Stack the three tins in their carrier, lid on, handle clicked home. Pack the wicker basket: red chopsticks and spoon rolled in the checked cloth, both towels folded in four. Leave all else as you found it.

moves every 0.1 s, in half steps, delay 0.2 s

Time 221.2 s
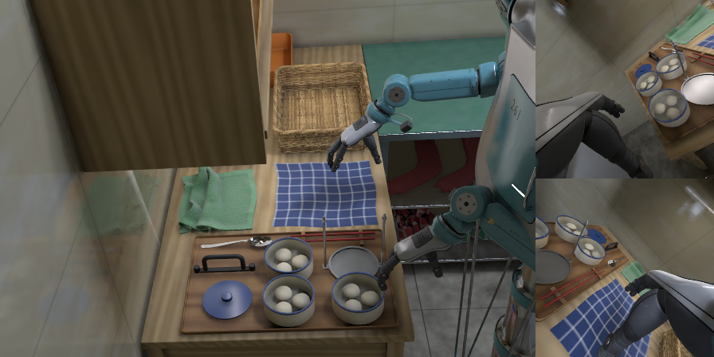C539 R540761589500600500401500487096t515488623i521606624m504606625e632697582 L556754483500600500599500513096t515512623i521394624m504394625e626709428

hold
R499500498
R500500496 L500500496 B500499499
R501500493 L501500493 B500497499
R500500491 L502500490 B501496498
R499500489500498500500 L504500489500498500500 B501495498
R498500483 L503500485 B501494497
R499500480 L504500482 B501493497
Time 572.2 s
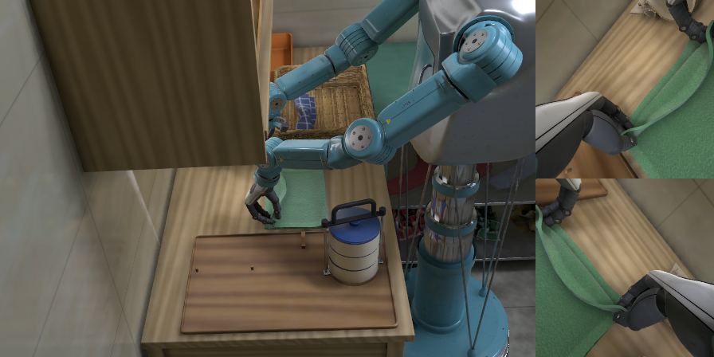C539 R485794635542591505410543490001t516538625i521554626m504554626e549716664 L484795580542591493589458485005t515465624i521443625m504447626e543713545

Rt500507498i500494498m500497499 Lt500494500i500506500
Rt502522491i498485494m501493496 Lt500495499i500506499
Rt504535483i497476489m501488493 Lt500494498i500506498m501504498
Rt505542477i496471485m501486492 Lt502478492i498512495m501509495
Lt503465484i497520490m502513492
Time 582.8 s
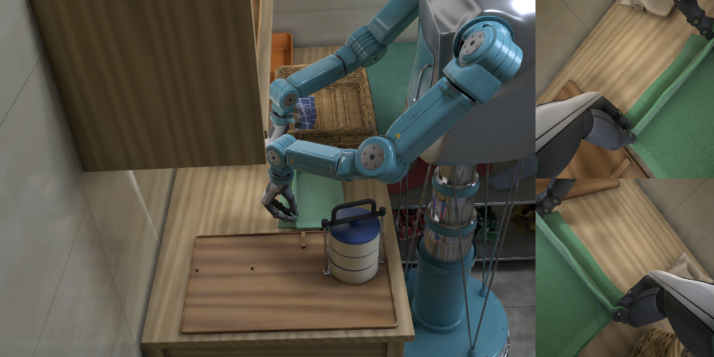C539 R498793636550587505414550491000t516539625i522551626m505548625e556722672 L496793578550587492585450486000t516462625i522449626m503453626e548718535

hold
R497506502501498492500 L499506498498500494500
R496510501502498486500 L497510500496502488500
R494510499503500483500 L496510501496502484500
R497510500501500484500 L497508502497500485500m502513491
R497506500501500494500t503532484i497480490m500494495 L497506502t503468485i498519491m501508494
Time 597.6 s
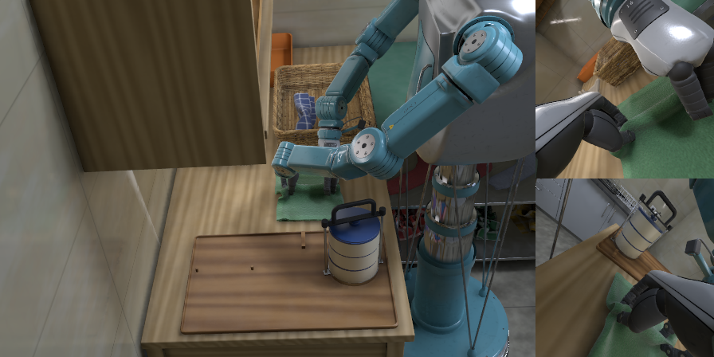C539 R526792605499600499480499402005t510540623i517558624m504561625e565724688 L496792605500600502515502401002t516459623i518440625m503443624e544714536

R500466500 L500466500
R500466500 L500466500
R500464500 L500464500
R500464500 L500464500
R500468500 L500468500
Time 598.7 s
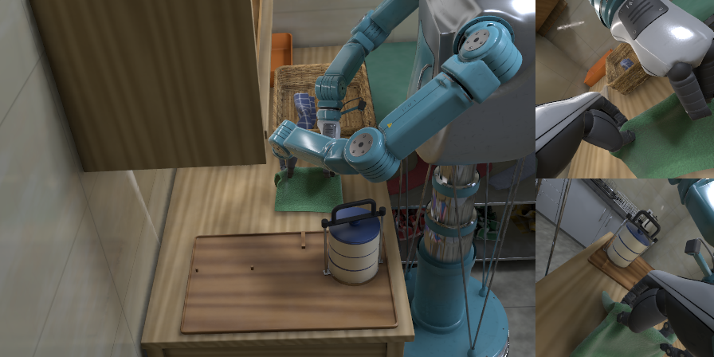C539 R526778605499600499480499402005t510540623i517558624m504561625e562720692 L496778605500600502515502401002t516459623i518440625m503443624e541709528

R503464500 L502464503
R502454503 L501456502
R504456502 L503456500
R504456502 L504456502
R504456502 L502456503
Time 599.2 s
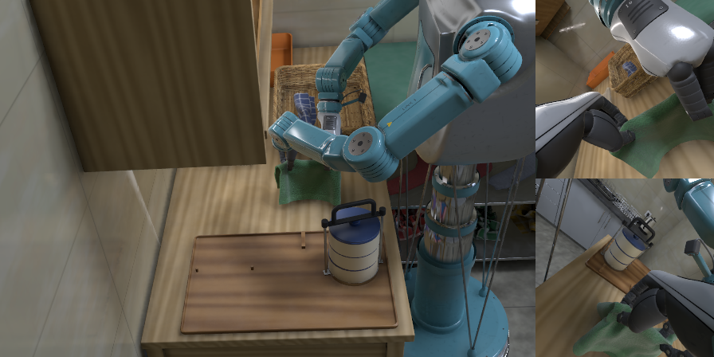C539 R527769605499600499480499402005t510540623i517558624m504561625e561718694 L497769605500600502515502401002t516459623i518440625m503443624e540706525

R502456503 L503456500
R502456503 L502456503e489476488
R503454505 L505454507
R506452508 L507452510
R508450511 L508450511
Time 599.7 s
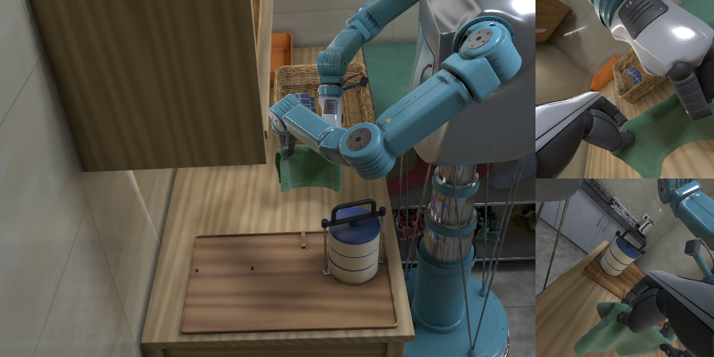C539 R527757606499600499480499402005t510540623i517558624m504561625e558715696 L498758606500600502515502401002t516459623i518440625m503443624e538700522

R507448513 L507448513
R507448513 L505448511
R507454510 L505454511
R505472507 L505472507
R501490502 L502488503
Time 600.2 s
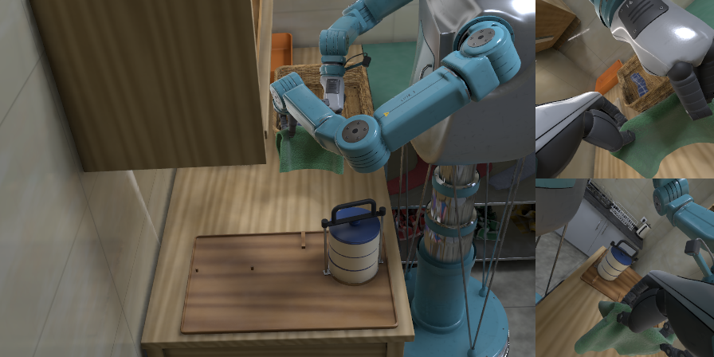C539 R529744609499600499480499402005t510540623i517558624m504561625e556710700 L500744609500600502515502401002t516459623i518440625m503443624e535695522

hold
hold
R500500500
hold
hold
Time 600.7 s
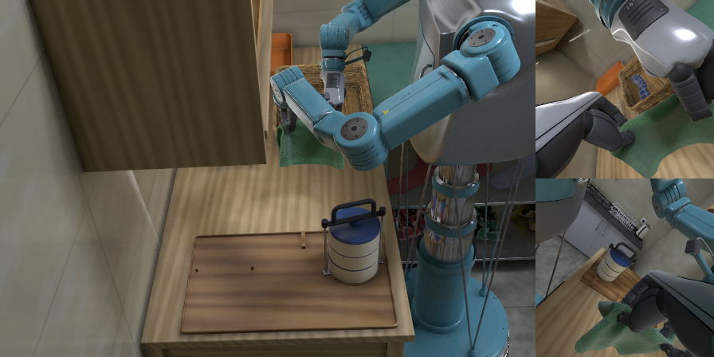C539 R529743609499600499480499402005t510540623i517558624m504561625e556710700 L500743610500600502515502401002t516459623i518440625m503443624e535695522

hold
hold
hold
hold
hold
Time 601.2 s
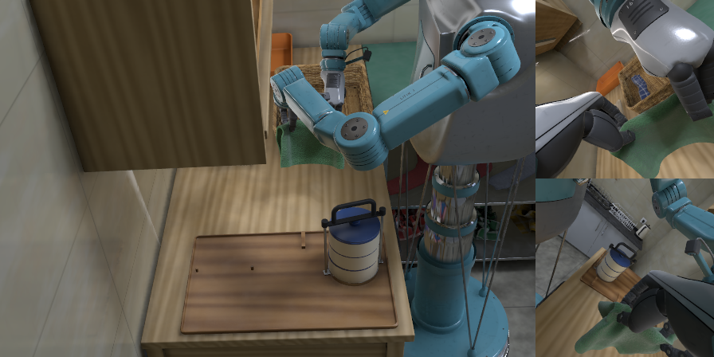C539 R529743609499600499480499402005t510540623i517558624m504561625e556710700 L500743610500600502515502401002t516459623i518440625m503443624e535695522

hold
hold
hold
hold
hold
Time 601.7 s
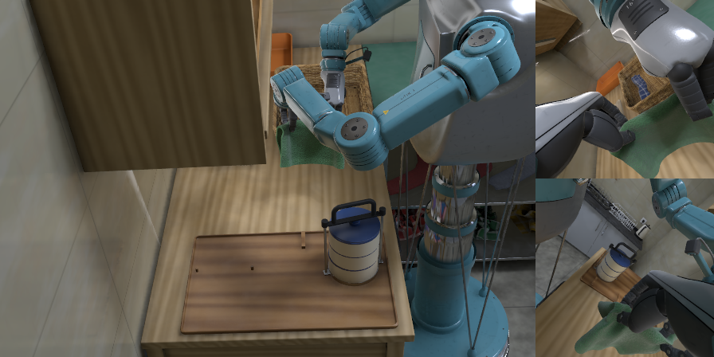C539 R529743609499600499480499402005t510540623i517558624m504561625e556710700 L500743610500600502515502401002t516459623i518440625m503443624e535695522

hold
B500500496
B500500486
B500500473
B500500461
B500500450
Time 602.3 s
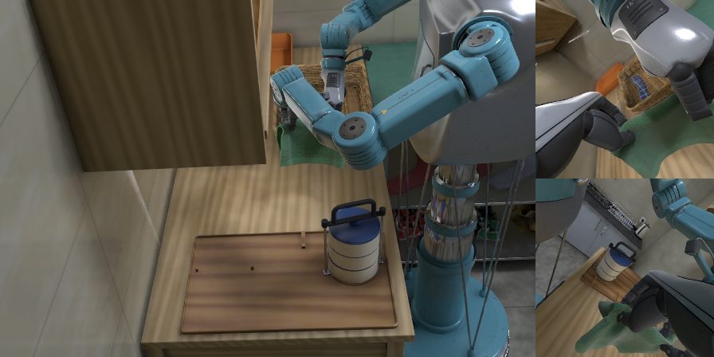C539 R530743611499600499478499403005t510540623i517558624m504561625e560710702 L500743613500600502512502401002t516459623i518440625m503443624e531695525

Li501525488 B500500441
B500500434
Ri503478490 B500500429
Lt502466481m501510495 B500500426
L500500500 B500500425
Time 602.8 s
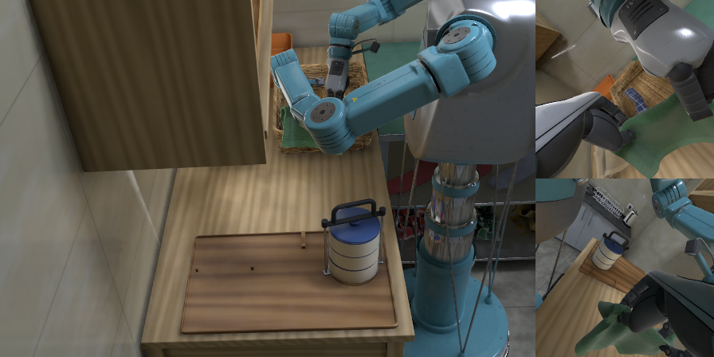C539 R533743628499600499457499410005t509540622i517558624m504561625e584710711 L505743636500600502490502400002t519459623i522440625m503443624e516695545

B500500426
B500500430
B500500436
B500500444
B500500453
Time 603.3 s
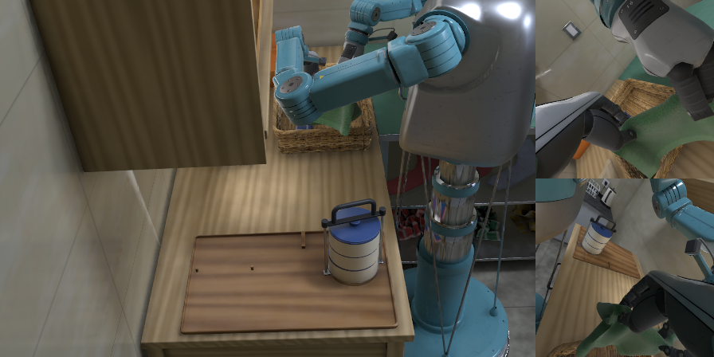C539 R543743649499600499434498425004t508540622i517557624m505561625e614710714 L518743664501600501463502407002t520458623i522440625m503443624e503695573

B500500464
B500500476
B500500488
hold
hold
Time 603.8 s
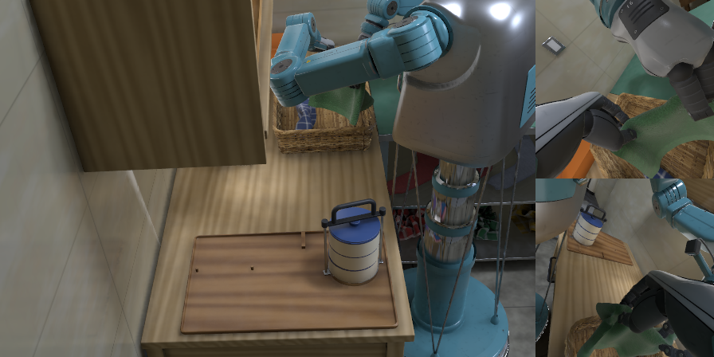C539 R551743658499600499424498435004t507540622i517557624m505561625e627710713 L528743677501600501450502413001t520458623i522440625m503444624e501695586

hold
hold
hold
hold
hold
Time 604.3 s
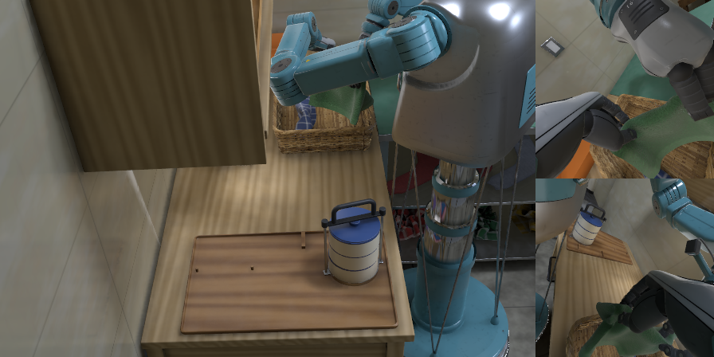C539 R551743658499600499424499435004t507540622i517557624m505561625e627710713 L528743677501600502450502413001t520458623i522440625m503444624e501695586

hold
hold
hold
hold
hold
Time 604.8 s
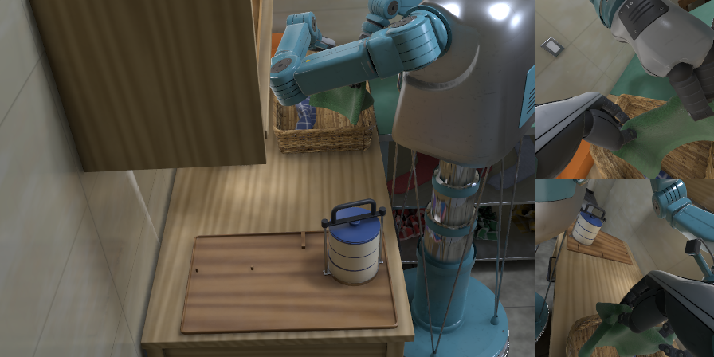C539 R551743658499600499424499435004t507540622i517557624m505561625e627710713 L528743677501600501450502413001t520458623i522440625m503444624e501695586

hold
hold
hold
R500502523502490499500 L492500514502490499500
R497502547506478495500 L483502529505478497500
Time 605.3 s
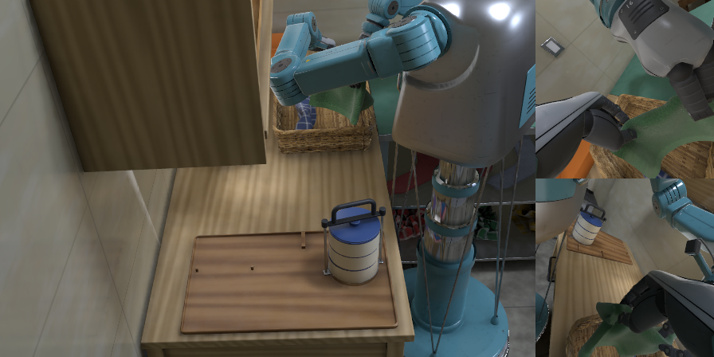C539 R551743658499600499424499435004t507540622i517557624m505561625e627710713 L528743677501600501450502413001t520458623i522440625m503444624e501695586

R495500559506474495500 L481502536506474495500
R495500559506474495500t512534483 L482502534507474496500
R495502559507472496500 L482502532507472496500
R495502559507472496500 L482502532507472496500
R494502559507474498500t511534482i502478489 L484502535507474498500
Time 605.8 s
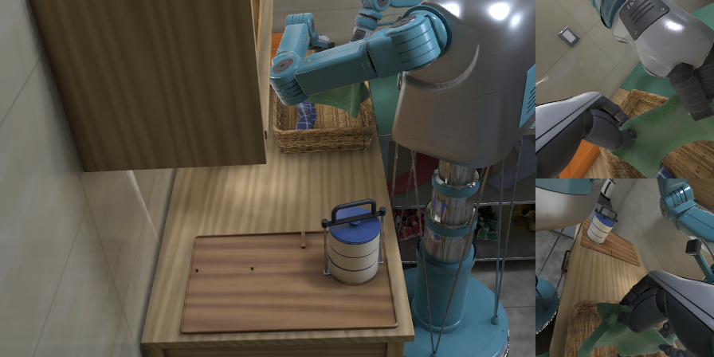C539 R550743671502600504438504421004t508540623i517557624m505561625e626703717 L524743684503600506468507405001t520458623i522440625m503444624e502697588

R494502559507474498500m500485493 L486502535509474498500
R494502559509474498500i501477489 L487502532509474498500
R494504557509474498500 L487504532509474498500
R496516551511478497500 L491516531511478499500
R499528546516484496500 L496528530515484498500
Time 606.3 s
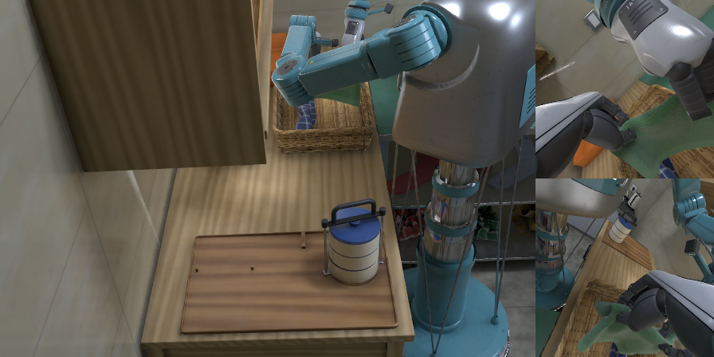C539 R548744687502599511459511409004t511540623i521557625m504561625e623699719 L520744694504599514493514401002t519458623i522440625m503443624e506699592

R500534542518488497500 L498534529517488499500m502511495
R500536542517490499500 L498536529517488499500
R499536541517488499500 L500536529517488499500
R499536539517488499500 L497536530517488499500
R499536539517488499500m501486494 L497536530519488499500
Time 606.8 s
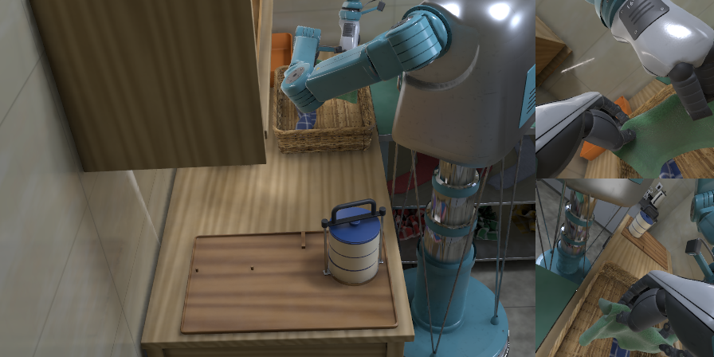C539 R548752699502597524472524407004t511539623i521557625m504560625e620698719 L519752702503596527507527404002t519458623i523440625m505442625e513708594

R500536537517490499500t509535481 L499538527517490499500
R501542525513494499500 L500544515513494499500
R502546509510498501500 L501546504508496500500i497526488
R500532500 L500530500506498502500
L500510500
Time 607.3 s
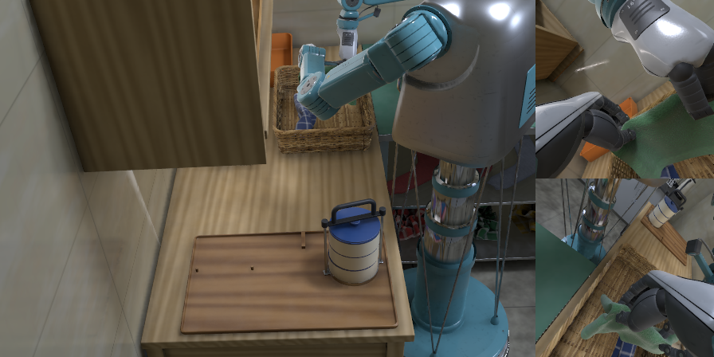C539 R548762708501593537480536409004t511539623i521557624m505560625e619700717 L518762709501592540515539409002t519458623i523440625m505442625e521715597

hold
hold
hold
hold
hold
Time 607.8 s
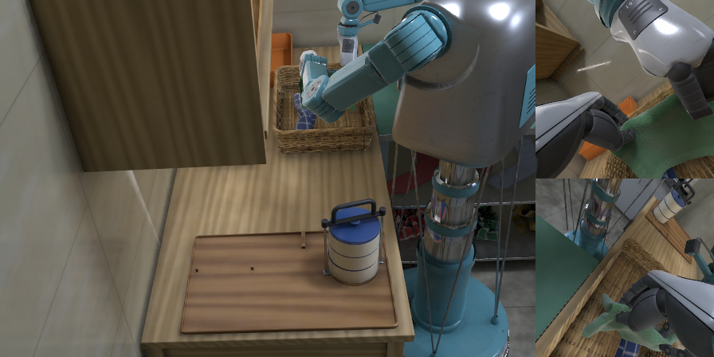C539 R548765708500592539480538410004t511539623i521557624m505560625e618701717 L518765709500591542515541410002t518458623i521440626m505442625e522716596

hold
hold
hold
hold
hold
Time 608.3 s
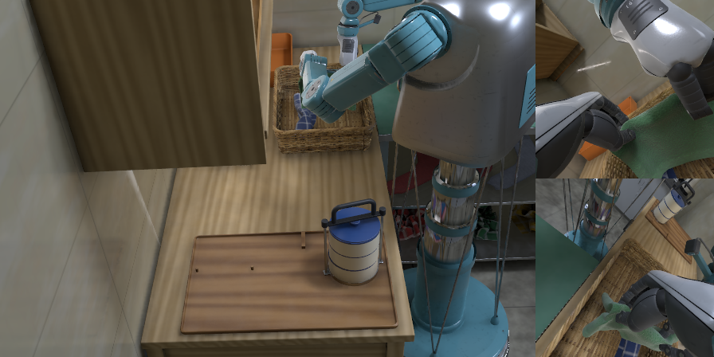C539 R548765708500592539480538410004t511539623i521557624m505560625e618701717 L518765709500591542515541410002t518458623i521440626m505442625e522716596

hold
hold
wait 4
R501522513502500499500 L500522515502500499500
R502542523506500500500 L499542525506500500500
R502544515 L500542515
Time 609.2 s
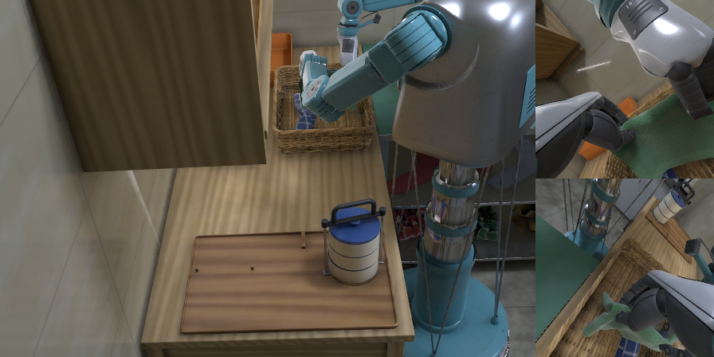C539 R548765708500592539480538410004t511539623i521557624m505560625e618701716 L518765709501591542515541410002t518458623i521440626m505442625e523715598

R500530494 L500530492
R499514466502498501500 L500514465502500501500
R498502448504498499500 L498504448504500499500
R499500437 L497502437
R497506437 L497506437
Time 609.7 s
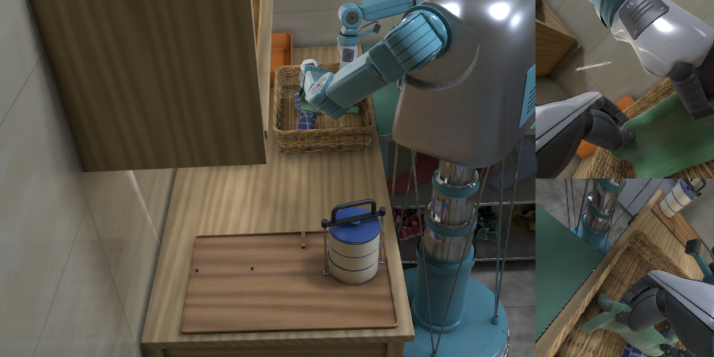C539 R548773707500591542481541411004t511539623i521557624m505560625e617704714 L518773707501589545515544411002t518458623i521440626m505442625e525719594

R498512448498500501500 L498512448498500499500
R499514460496500501500 L500514463496500501500
R501516469496500501500 L499516468496500501500
R501518469494500500500 L499518468496500501500
R501522469492500500500 L499522468492500500500
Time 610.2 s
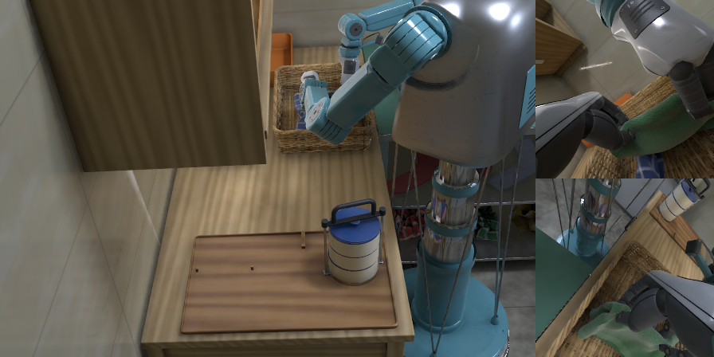C539 R547775693500591541481540411004t511539623i521557624m505560625e616708711 L518775694501590544515543411002t518458623i521440626m505442625e523724581

R498526470487500501500 L500526471488500499500
R498530470485500500500 L500530471485500500500
R500530471485500500500 L500530473485500500500
R500530473485500500500 L500532473484500499500
R500534477485500500500 L498534477483500501500e491494502
